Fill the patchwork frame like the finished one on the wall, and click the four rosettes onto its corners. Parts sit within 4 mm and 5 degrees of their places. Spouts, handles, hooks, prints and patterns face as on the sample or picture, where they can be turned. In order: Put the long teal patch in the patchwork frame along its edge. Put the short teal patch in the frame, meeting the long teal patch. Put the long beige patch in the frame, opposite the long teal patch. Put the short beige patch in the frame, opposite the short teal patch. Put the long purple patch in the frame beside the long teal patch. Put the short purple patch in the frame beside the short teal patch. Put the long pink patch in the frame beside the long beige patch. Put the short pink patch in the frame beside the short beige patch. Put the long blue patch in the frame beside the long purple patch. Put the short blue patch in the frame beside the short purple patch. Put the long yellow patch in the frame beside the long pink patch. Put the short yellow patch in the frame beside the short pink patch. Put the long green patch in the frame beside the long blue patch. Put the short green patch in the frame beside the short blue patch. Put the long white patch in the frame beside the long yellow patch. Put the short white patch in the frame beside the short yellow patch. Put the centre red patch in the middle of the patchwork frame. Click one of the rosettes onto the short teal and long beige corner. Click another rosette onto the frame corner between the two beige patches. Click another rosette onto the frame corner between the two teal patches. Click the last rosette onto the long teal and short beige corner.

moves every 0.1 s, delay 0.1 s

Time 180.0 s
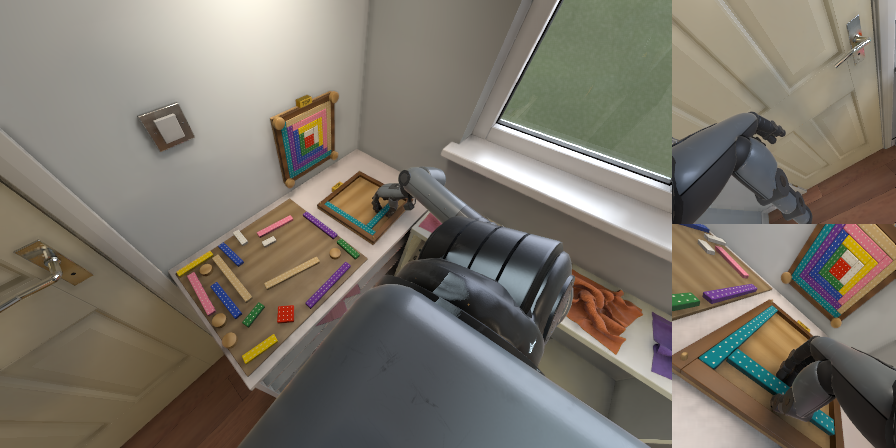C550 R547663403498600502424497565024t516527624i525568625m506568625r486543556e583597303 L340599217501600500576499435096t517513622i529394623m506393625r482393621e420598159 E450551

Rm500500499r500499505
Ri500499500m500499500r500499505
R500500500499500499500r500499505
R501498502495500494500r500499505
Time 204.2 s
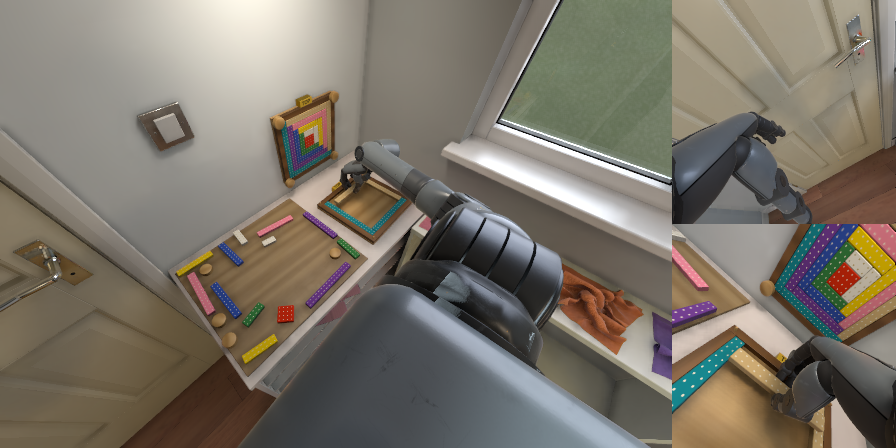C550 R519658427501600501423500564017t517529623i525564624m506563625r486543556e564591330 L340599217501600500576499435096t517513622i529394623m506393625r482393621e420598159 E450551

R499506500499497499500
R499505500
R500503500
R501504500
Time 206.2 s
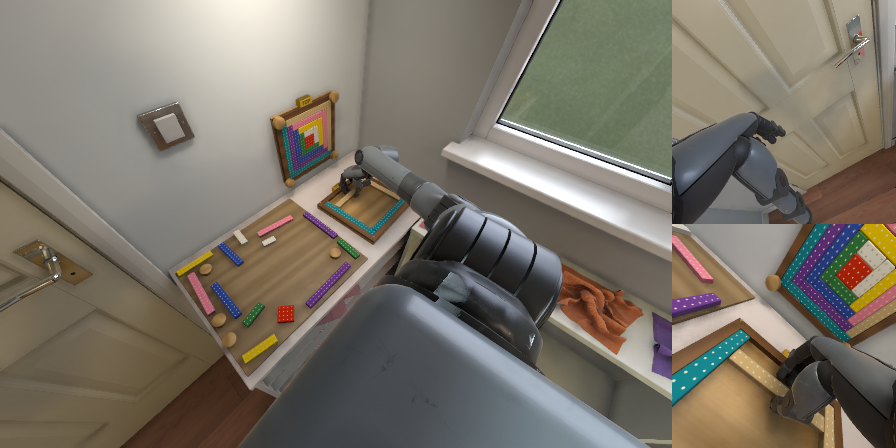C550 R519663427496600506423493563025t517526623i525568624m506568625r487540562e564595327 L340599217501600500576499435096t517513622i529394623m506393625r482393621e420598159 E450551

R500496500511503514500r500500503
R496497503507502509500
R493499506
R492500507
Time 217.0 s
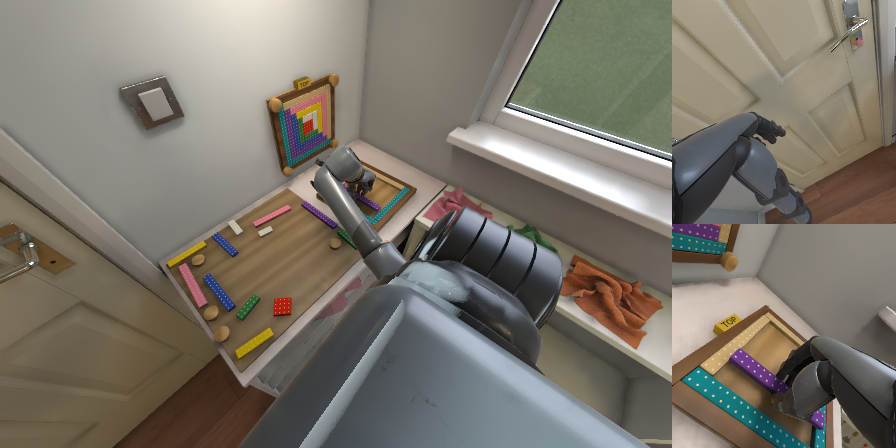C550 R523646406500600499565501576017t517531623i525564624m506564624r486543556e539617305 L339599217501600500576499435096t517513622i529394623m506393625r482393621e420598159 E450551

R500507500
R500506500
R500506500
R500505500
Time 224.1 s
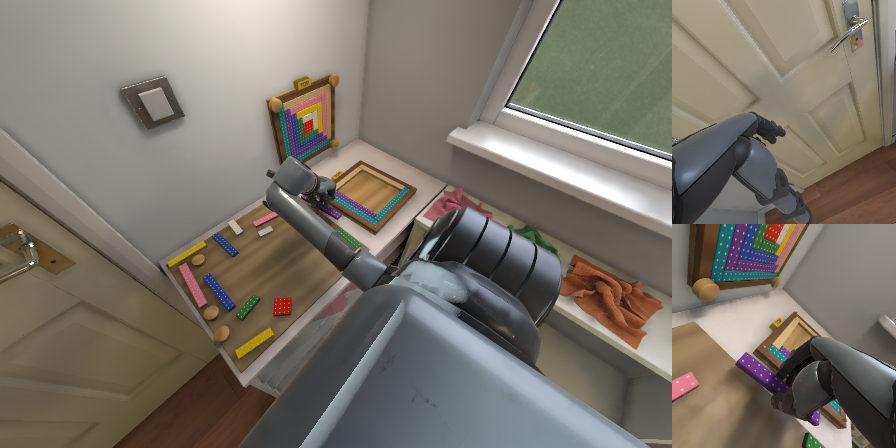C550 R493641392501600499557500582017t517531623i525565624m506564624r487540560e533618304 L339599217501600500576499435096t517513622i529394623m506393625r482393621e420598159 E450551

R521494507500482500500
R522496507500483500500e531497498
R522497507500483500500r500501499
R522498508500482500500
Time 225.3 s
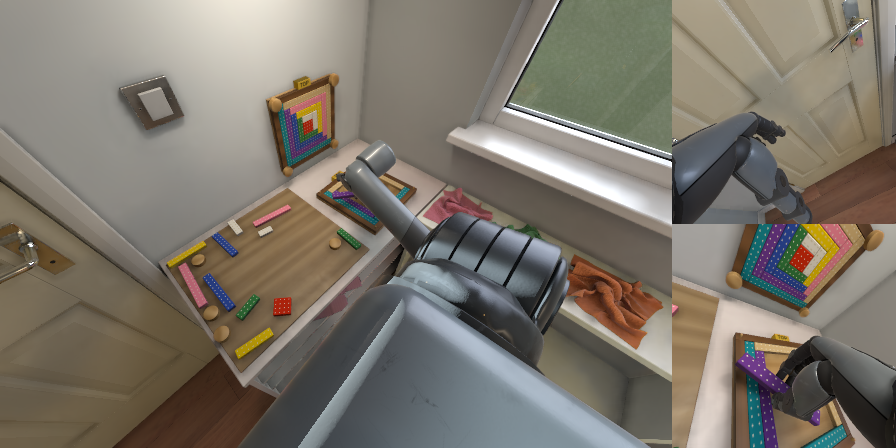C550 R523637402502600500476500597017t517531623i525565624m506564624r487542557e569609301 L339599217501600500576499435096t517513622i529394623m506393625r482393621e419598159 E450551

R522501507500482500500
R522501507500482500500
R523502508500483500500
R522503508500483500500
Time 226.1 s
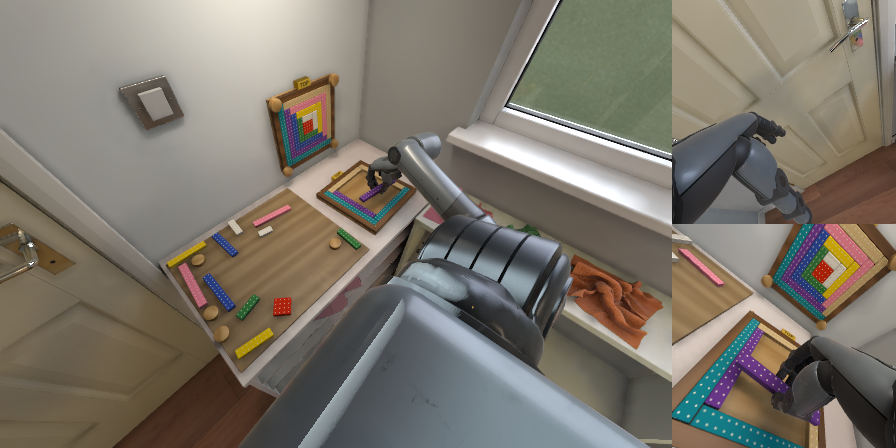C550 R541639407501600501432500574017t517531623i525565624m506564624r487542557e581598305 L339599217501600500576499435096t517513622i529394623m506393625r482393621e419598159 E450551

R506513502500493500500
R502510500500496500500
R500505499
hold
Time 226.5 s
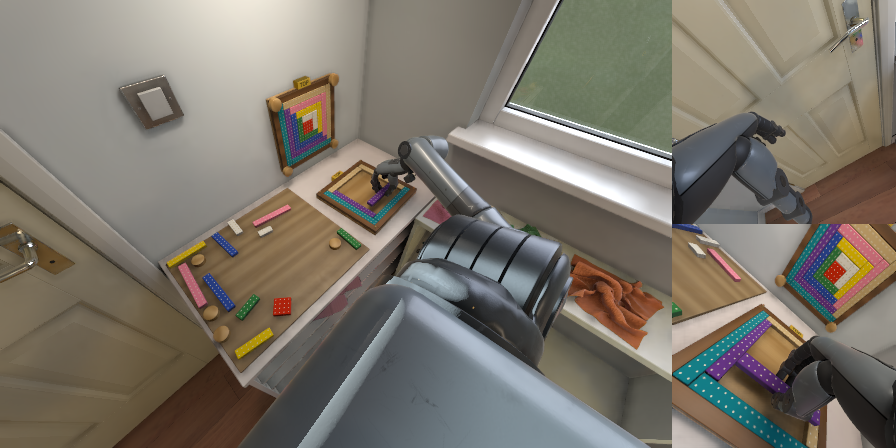C550 R544644409501600501423500564017t517531623i525565624m506564624r487542557e582595308 L339599217501600500576499435096t517513622i529394623m506393625r482393621e419598159 E450551

R500501500
hold
hold
hold
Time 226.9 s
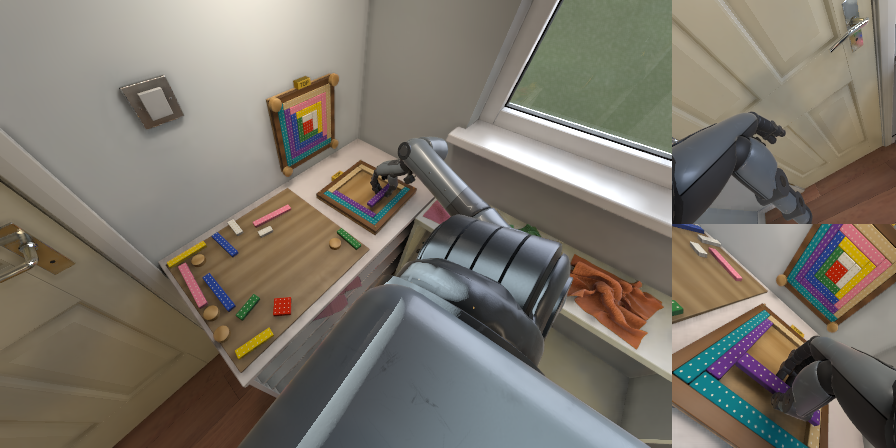C550 R544644409501600501423500564017t517531623i525565624m506564624r487542557e581596308 L339599217501600500576499435096t517513622i529394623m506393625r482393621e419598159 E450551

R500502499501501500500
R500505498502501501500
R501505499
R501503500
R500504500
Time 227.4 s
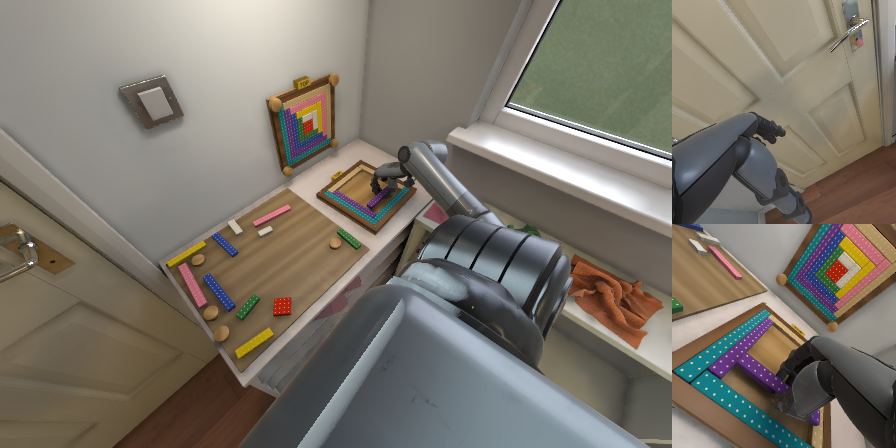C550 R544646408500600503424498565017t517531623i525565624m506564624r487542557e581597307 L339599217501600500576499435096t517513622i529394623m506393625r482393621e419598159 E450551

R500506500
R500506500
R500506500
R500505500
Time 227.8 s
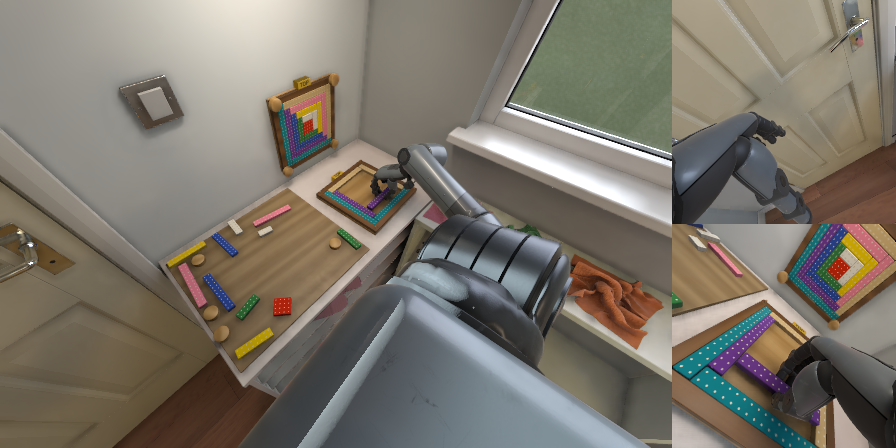C550 R545648408500600503424498565017t517531623i525565624m506564624r487542557e581597307 L339599217501600500576499435096t517513622i529394623m506393625r482393621e419598159 E450551

R500503500t501507498i500496499m500496499r500501499
Rt500502500i500499500m500499500r500501500
R500501500t500499500i500501500m500501500r500499500
Rt500499500i500502500m500501500r500499501
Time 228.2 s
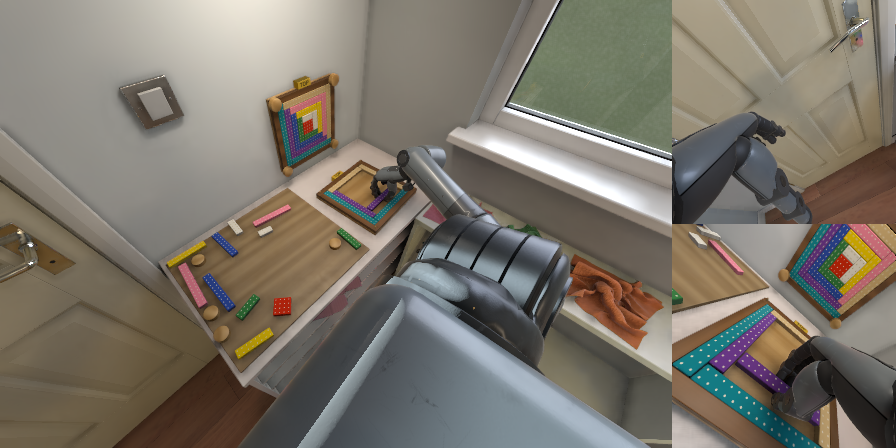C550 R545650408500600503424498565018t517530624i525565625m506565625r486543557e580597307 L339599217501600500576499435096t517513622i529394623m506393625r482393621e419598159 E450551

Rt500498500i500502500m500502500
Ri500502500m500502500
Rt500498500
Rt500498500i500499500
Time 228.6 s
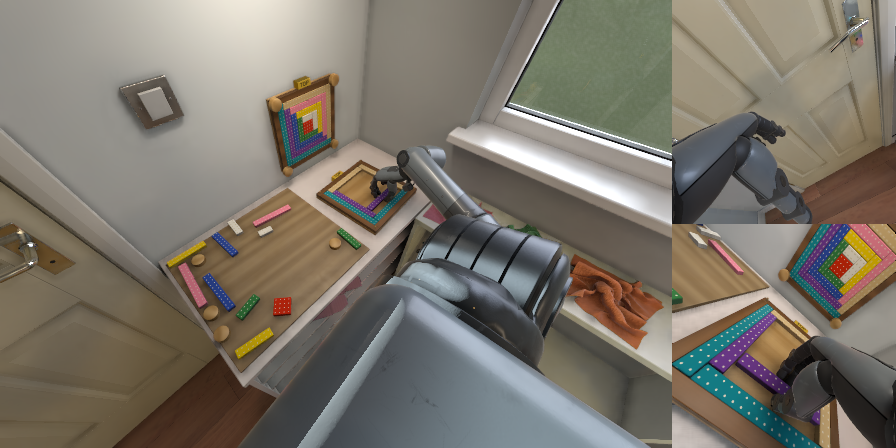C550 R545650409500600503424498565023t517528623i525568625m506567625r487542558e580597307 L339599217501600500576499435096t517513622i529394623m506393625r482393621e419598159 E450551

R500500500500500499500t500498500i500499500
R499498500496501495500t500498500
R499495501491502490500
R500494501489502487500r500499502
R501495499490502488500t500499500i500501500r500499505
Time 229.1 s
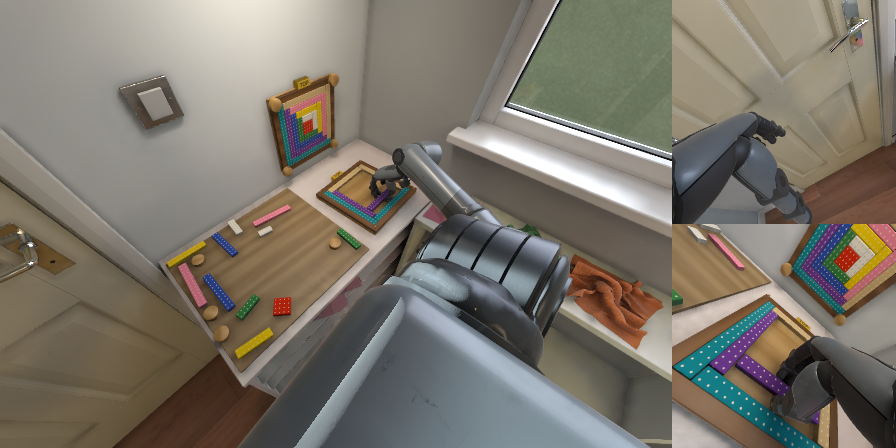C550 R544649408507600496425508565024t517527623i525567625m506568625r487542558e580595310 L339599217501600500576499435096t517513622i529394623m506393625r482393621e419598160 E450551

R504497497494501492500r500498506
R507499494r500499506
R509499492r500500504
R509499493
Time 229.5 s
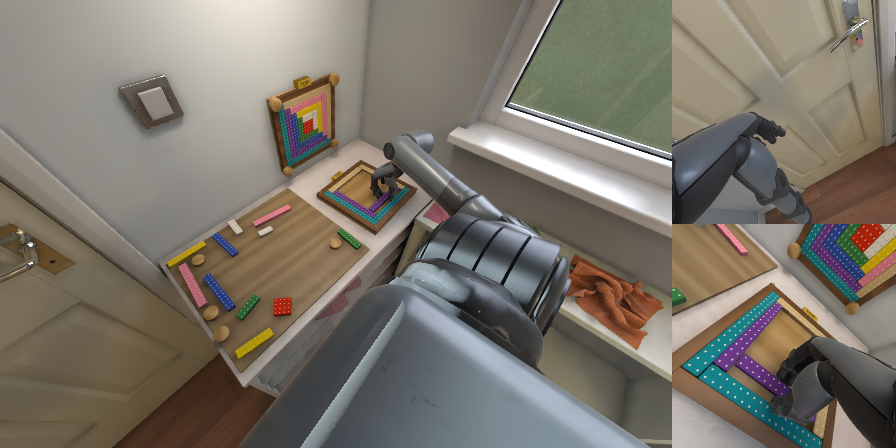C550 R547647406519597486428523565025t516526623i525568625m506568625r487540564e581592313 L339599217501600500576499435096t517513622i529394623m506393625r482393621e419598159 E450551

R506500495
R504501497r500500501
R502501498
hold
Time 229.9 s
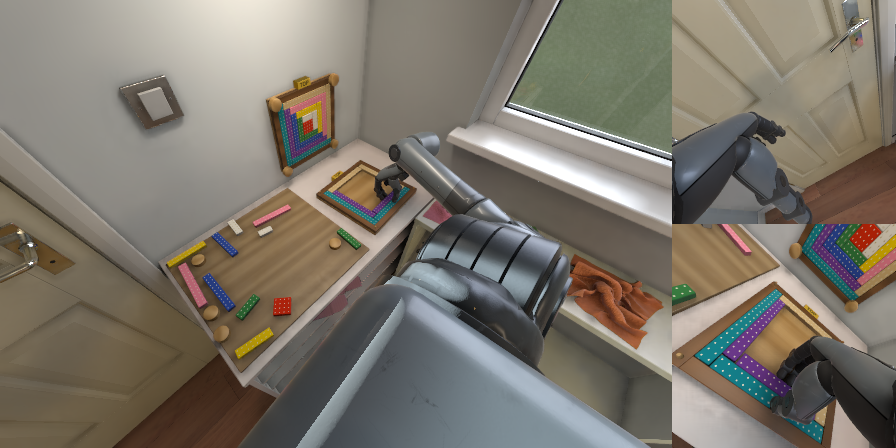C550 R549647404519597486428523565026t516526623i525569625m506569625r487540566e582592311 L339599217501600500576499435096t517513622i529394623m506393625r482393621e420598159 E450551

R499501501
R497501502i500499500
R497500502
hold
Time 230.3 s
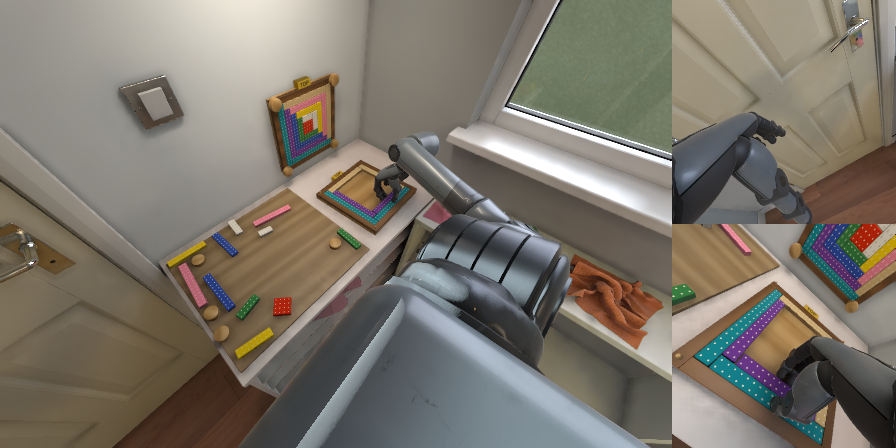C550 R548647405519597486428523565025t516526623i525568625m506568625r487540566e582592312 L339599217501600500576499435096t517513622i529394623m506393625r482393621e419598159 E450551

hold
hold
R499491499500499500500
R494482497500497501500
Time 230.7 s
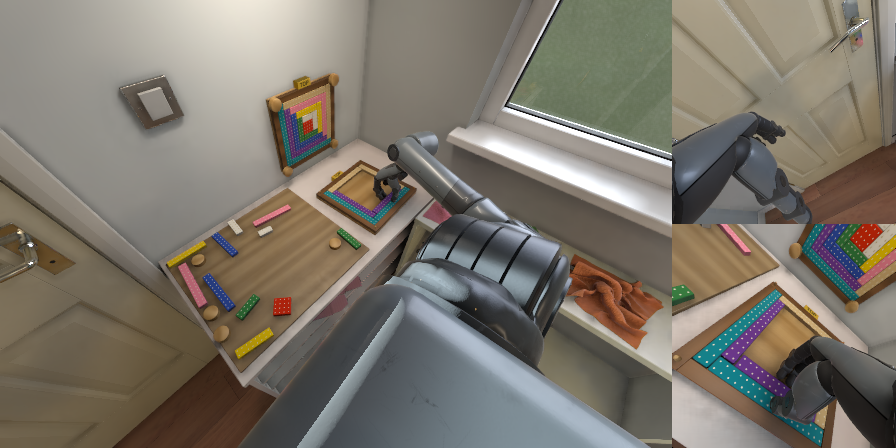C550 R548647405519597486428523565025t516526623i525568625m506568625r487540566e582592312 L339599217501600500576499435096t517513622i529394623m506393625r482393621e419598159 E450551

R480481489501491502500
R466486481501485502500t500498500i500502500m500502500
R458491477501482502500
R456495475501481503500
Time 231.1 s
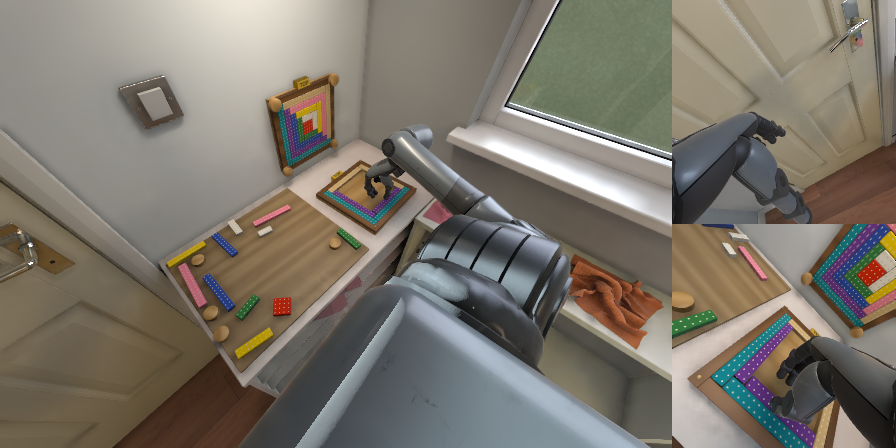C550 R537640400519598491418521553027t516525623i525569625m506569625r487540566e583591312 L339599217501600500576499435096t517513622i529394623m506393625r482393621e419598159 E450551

R455498475501482503500
R455499475501482503500
R455499476500482503500
R456500476500481503500
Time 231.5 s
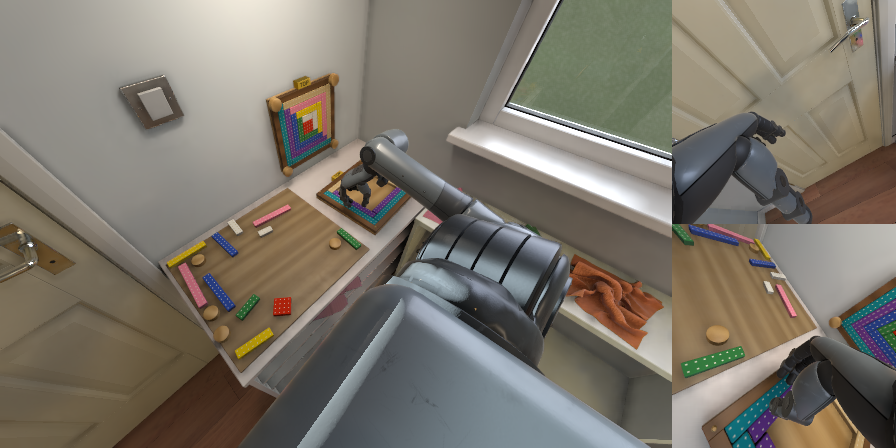C550 R515639388516599498405516525029t516524623i526570625m506570625r487540566e580593313 L339599217501600500576499435096t517513622i529394623m506393625r482393621e419598159 E450551

R456500476500481504500
R456500475500482504500
R455500475499482503500
R455500475499482503500
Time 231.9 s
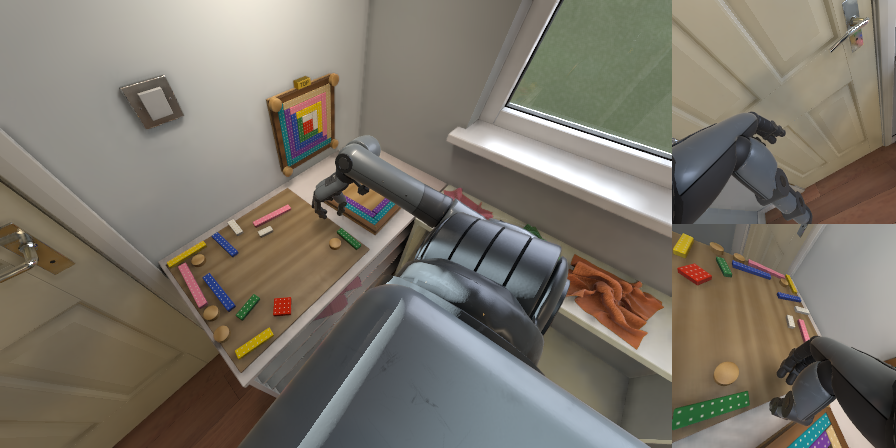C550 R495639378512599502401512497029t516524623i526570625m506570625r487540566e574595318 L339599217501600500576499435096t517513622i529394623m506393625r482393621e419598159 E450551

R456499476500482503500
R456500476499481504500
R456500476499481504500
R456500476499482503500
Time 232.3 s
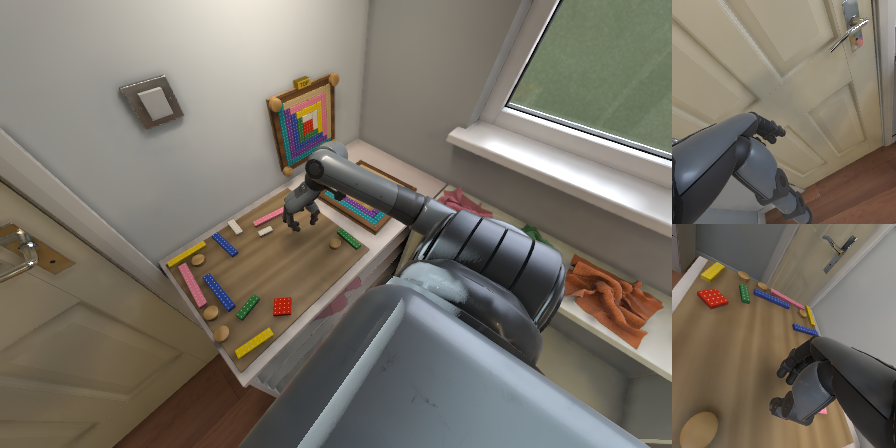C550 R475639368506600504405507469029t516524623i526570625m506570625r487540566e565597324 L339599217501600500576499435096t517513622i529394623m506393625r482393621e419598159 E450551

R455499476498482503500
R455499476498482503500
R456499476498482503500
R455500476498482503500
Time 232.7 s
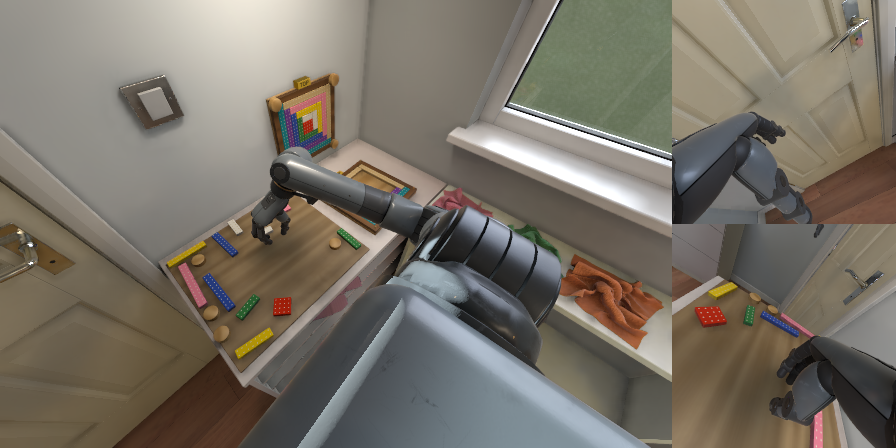C550 R455639358502600502417503444029t516524623i526570625m506570625r487540566e549599330 L339599217501600500576499435096t517513622i529394623m506393625r482393621e419598159 E450551

R454500476499488502500
R453499475500495501500
R453499474
R452500474
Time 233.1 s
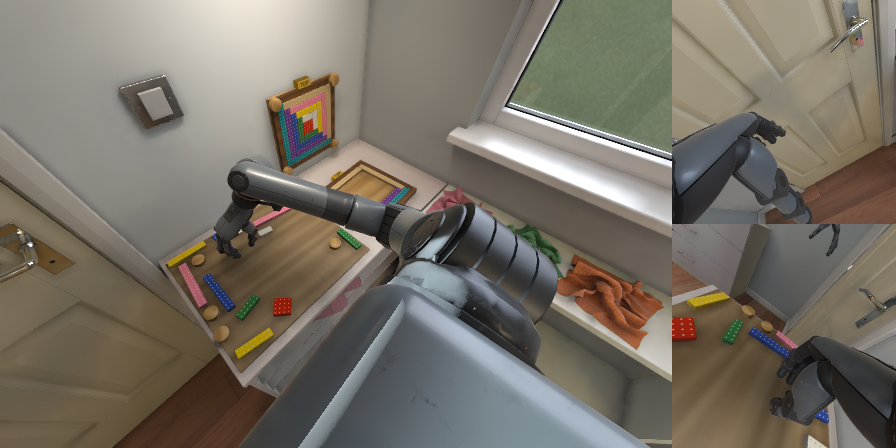C550 R434639347500600501424501435029t516524623i526570625m506570625r487540566e532600332 L339599217501600500576499435096t517513622i529394623m506393625r482393621e419598159 E450551

R452501474
R452501474
R454502475
R459505478
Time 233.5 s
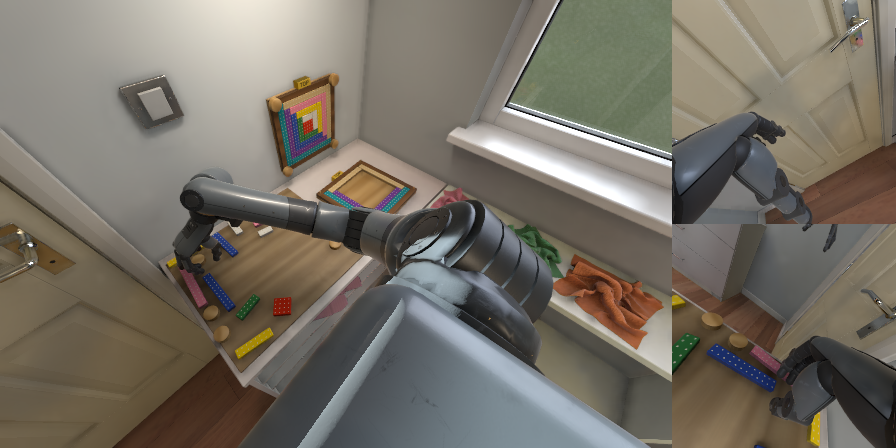C550 R413640336500600501424501435029t516524623i526570625m506570625r487540566e514599330 L339599217501600500576499435096t517513622i529394623m506393625r482393621e420598159 E450551

R471508484
R484509491
R494507497
R498504499
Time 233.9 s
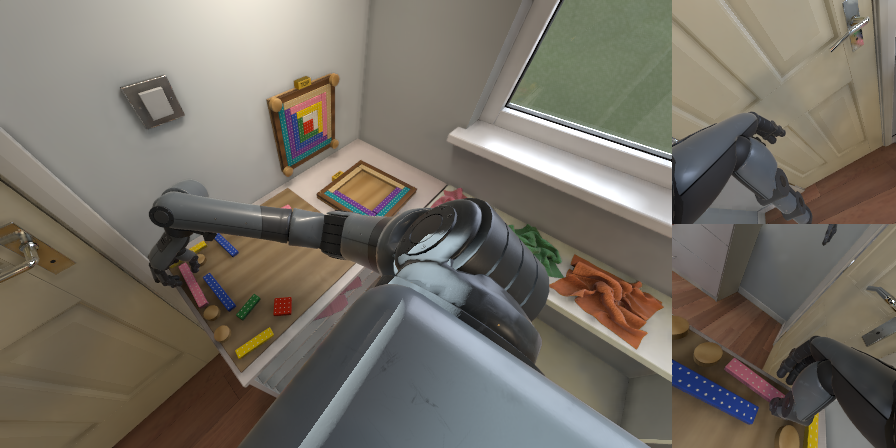C550 R404644332500600501424501435029t516524623i526570625m506570625r487540566e506599327 L339599217501600500576499435096t517513622i529394623m506393625r482393621e420598159 E450551

R500502500
hold
hold
hold
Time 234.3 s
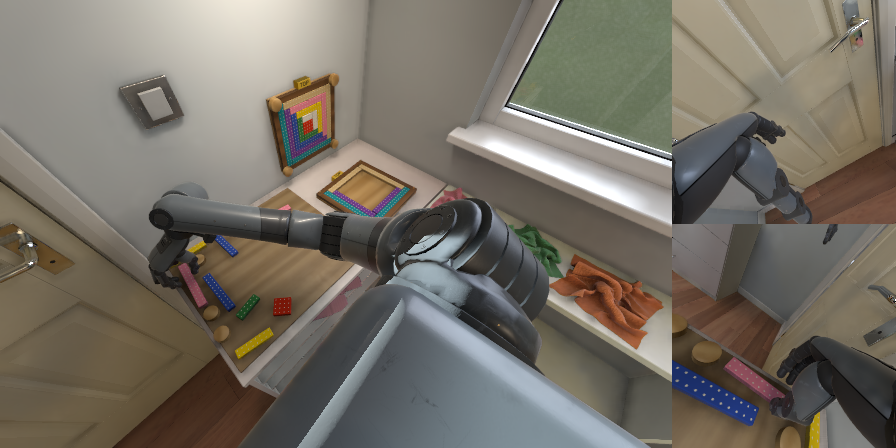C550 R404644332500600501424501435029t516524623i526570625m506570625r487540566e506599327 L339599217501600500576499435096t517513622i529394623m506393625r482393621e420598159 E450551

hold
R501505500
R501511499
R501512499
R500510500
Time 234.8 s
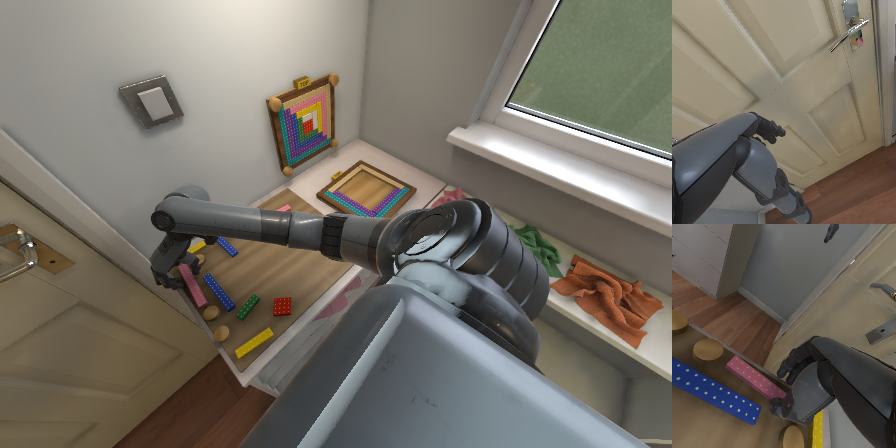C550 R405647331500600501424501435029t516524623i526570625m506570625r487540566e506600326 L339599217501600500576499435096t517513622i529394623m506393625r482393621e419598159 E450551

R500508501
R500506500t500503500i500497500m500497500
R500504500t500505500i500495500m500495500
Rm500495500
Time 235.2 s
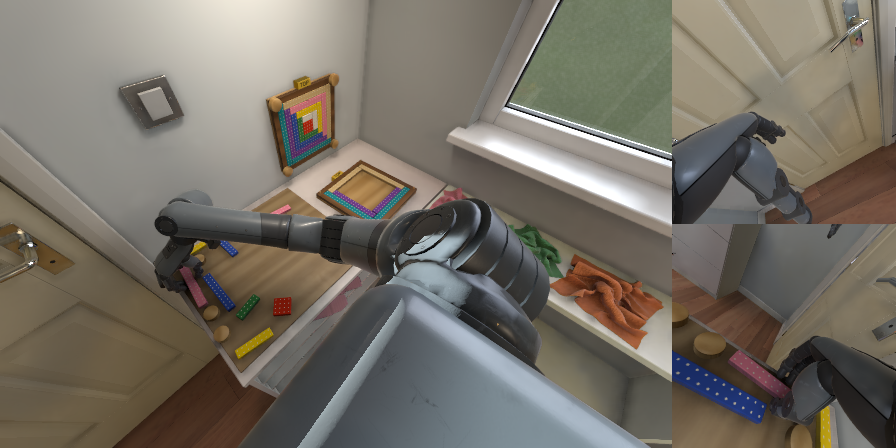C550 R404650332500600501424500435027t516525623i525569625m506568625r487540566e506600326 L339599217501600500576499435096t517513622i529394623m506393625r482393621e419598159 E450551

R500501500t500504500i500495500m500495500
Rt500504500i500495500m500495500
Rt500499500i500495500m500494500
R501500500t501503499i500499499m500499499
Rt501508498i500498499m500498498r500500498
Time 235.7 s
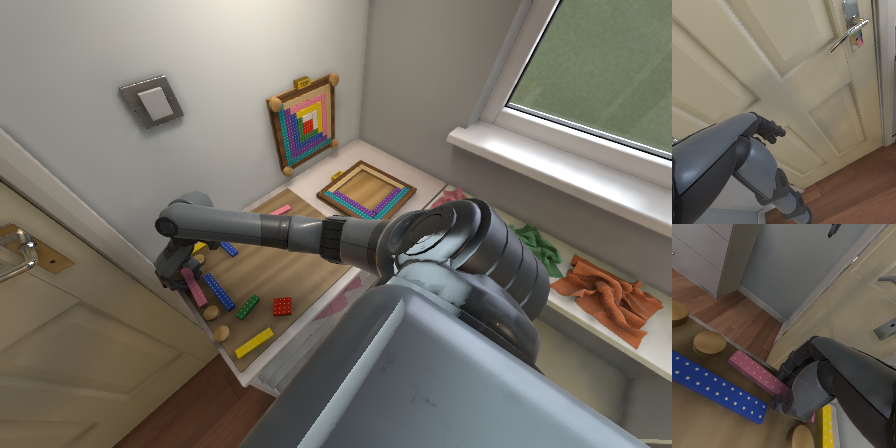C550 R404651332500600501424500435019t516527624i525563625m506562625r487540566e506600326 L339599217501600500576499435096t517513622i529394623m506393625r482393621e419598159 E450551

Rt502513497i500497499m500498498r500500497
R500498500t501511497i500496499m500496498
R500489500i500494498m500495498r500500497
R501480501501501500500m500494498r500500497
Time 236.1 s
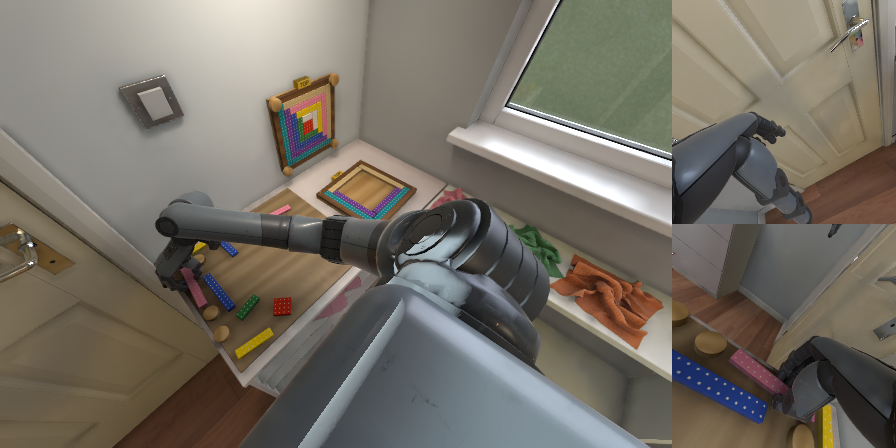C550 R405649332500600501424501435017t517530623i525564625m506563624r487540563e506600326 L339599217501600500576499435096t517513622i529394623m506393625r482393621e419598159 E450551

R508475506501508500500
R517475512500515500500t501510498r500500497
R525482517499518500500
R529489520499519500500e534511498
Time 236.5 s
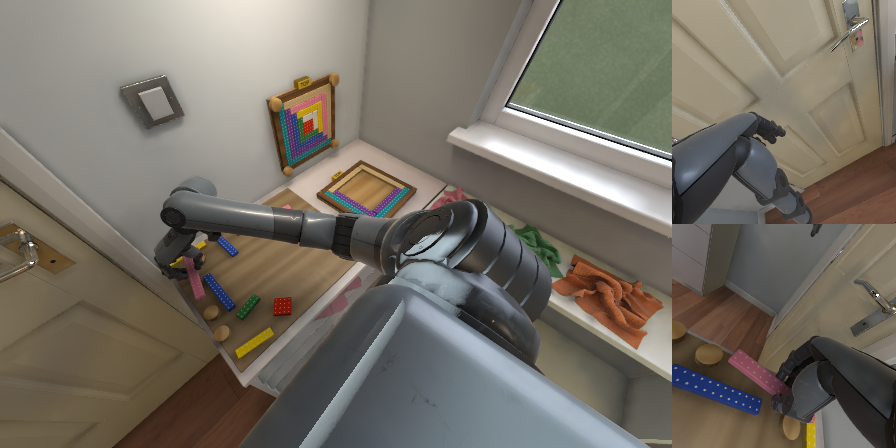C550 R411639336500600502413501451017t517529623i525563624m506563624r487540560e516601328 L339599217501600500576499435096t517513622i529394623m506393625r482393621e419598159 E450551

R530494521500520500500m500496498r500501498
R530497522500520500500
R531499522500519500500
R531500522500519500500t501511497r500501499
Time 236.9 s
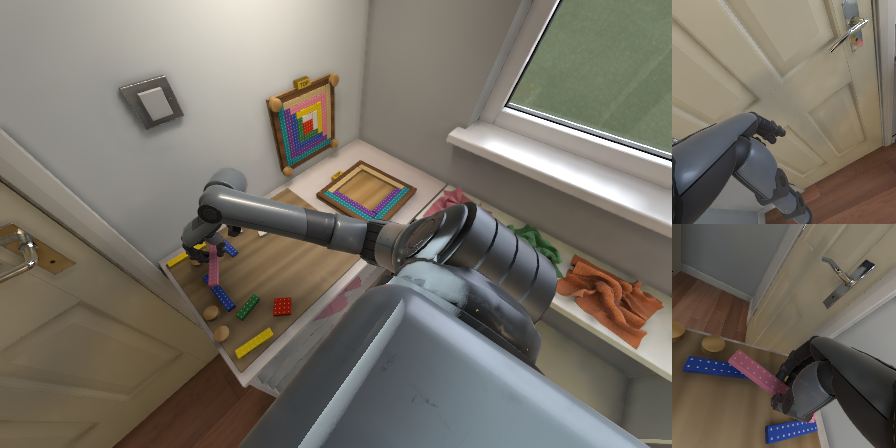C550 R425637346500600501402500479017t517529623i525563624m506563624r487541558e531606326 L339599217501600500576499435096t517513622i529394623m506393625r482393621e420598159 E450551

R531500522500519500500
R531500522500519499500
R530500522500519499500
R530500522500519500500
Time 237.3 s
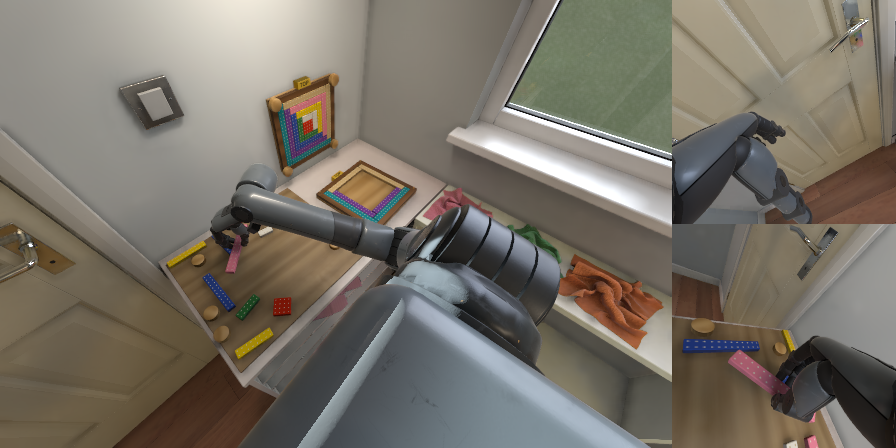C550 R437637354501600501400500504017t516529623i525563624m506563624r487542557e540607323 L339599217501600500576499435096t517513622i529394623m506393625r482393621e419598159 E450551

R531501523500519500500
R531501522500519500500e518504486
R530500522500519499500e515505485
R530500522500520499500
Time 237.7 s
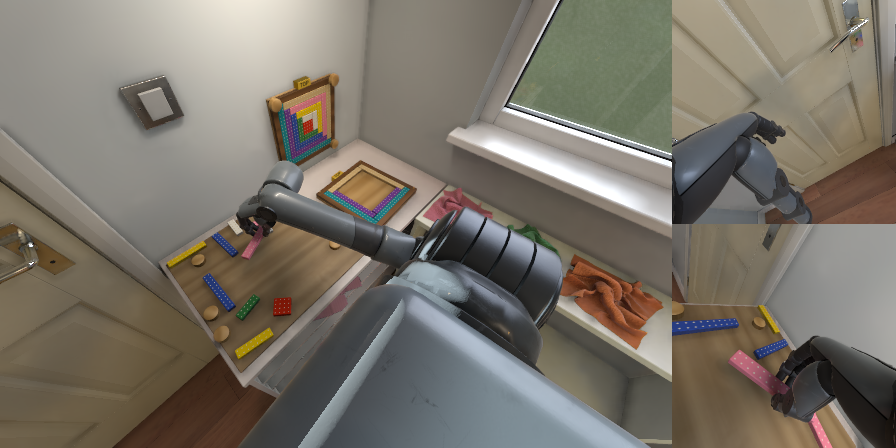C550 R452638365501600500407500536017t516529623i525563624m506563624r487542557e551610316 L339599217501600500576499435096t517513622i529394623m506393625r482393621e419598159 E450551

R530500522500520500500
R531500522500519500500
R531500522500519499500
R531500522500519499500
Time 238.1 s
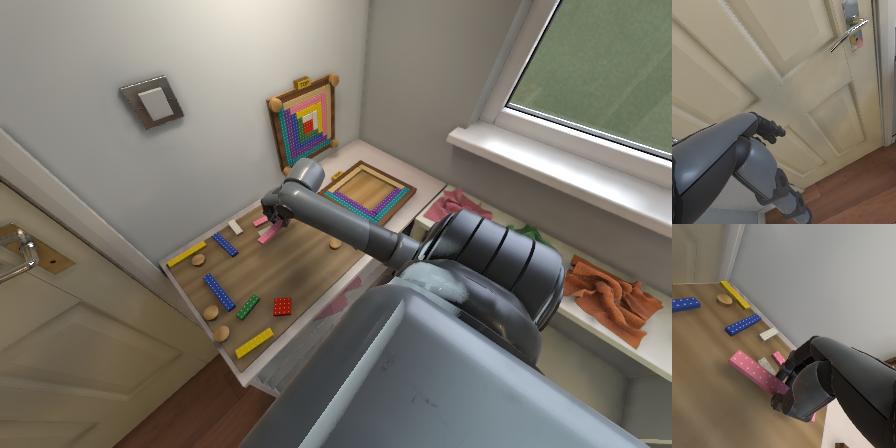C550 R466637374501600500421501562017t516529623i525563624m506563624r487542557e556611310 L339599217501600500576499435096t517513622i529394623m506393625r482393621e419598159 E450551

R530500522500519500500
R530500522501519500500
R531501522501519499500
R531500523500520499500
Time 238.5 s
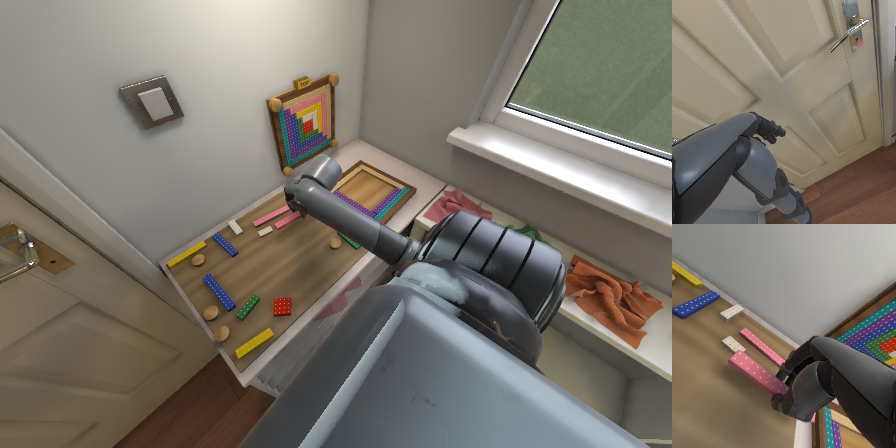C550 R480637383501600500442500582017t516529623i525563624m506563624r487542557e559612306 L339599217501600500576499435096t517513622i529394623m506393625r482393621e420598159 E450551

R530500523500520500500
R530500522500519500500
R531500522500519500500
R531500522500519499500
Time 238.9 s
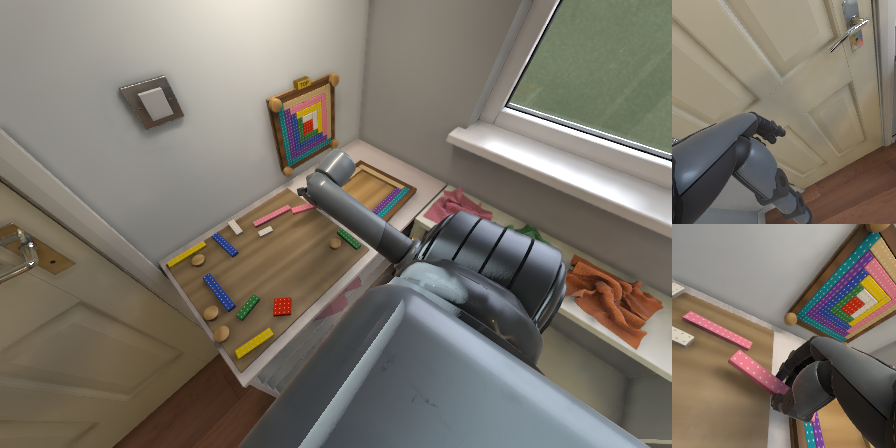C550 R494637393500600499469501595017t516529623i525563624m506563624r487542557e559612305 L339599217501600500576499435096t517513622i529394623m506393625r482393621e420598159 E450551

R530500522500519499500
R530500523500519500500
R531500523501520500500
R531500522501520499500
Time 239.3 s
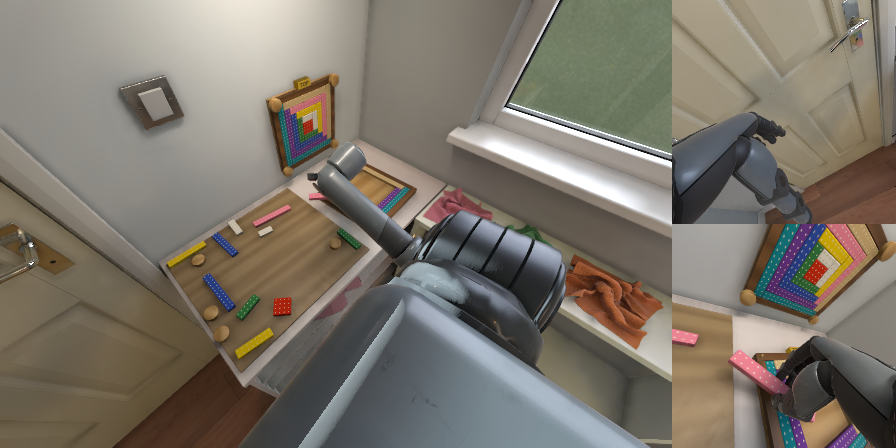C550 R508637402500600499498501600017t516529623i525563624m506563624r487542557e557613306 L339599217501600500576499435096t517513622i529394623m506393625r482393621e420598159 E450551

R531500522500519499500
R531499522500519500500
R531500523500519500500
R530501523500519499500
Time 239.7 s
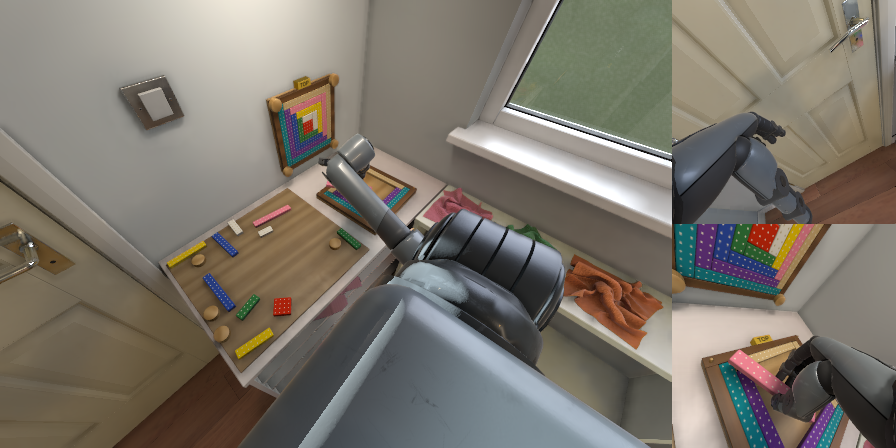C550 R521638412499600499527501596017t516529623i525563624m506563624r487542557e554612310 L339599217501600500576499435096t517513622i529394623m506393625r482393621e420598159 E450551

R530501522501519499500e495494515
R531502522501519499500e496493515
R531504522500520500500e493492516
R528508520500519500500
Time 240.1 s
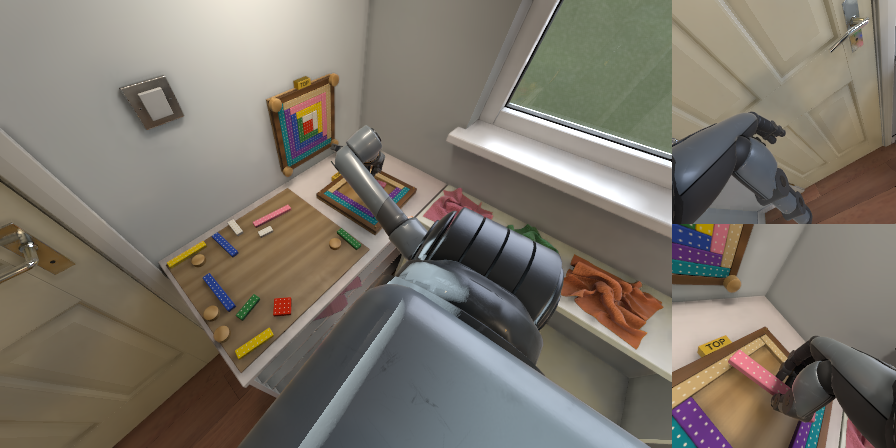C550 R533638420500600499550501586017t516529623i525563624m506563624r487542557e552610315 L339599217501600500576499435096t517513622i529394623m506393625r482393621e420598159 E450551

R519513514501513499500
R510516507501507499500
R503511502500503500500
R500505500500501500500
